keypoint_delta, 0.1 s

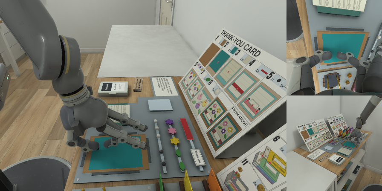R -109 409 326, 21 98 2, 97 -21 7, 12, tips 0 -19 157, 30 125 157, 0 17 160, -30 122 160. Base. Camera 436, 1 57 82, 100 -2 0

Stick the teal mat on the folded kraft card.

R538503503505500501496502501t500500500i500500500m500500500r500503497 B500500500
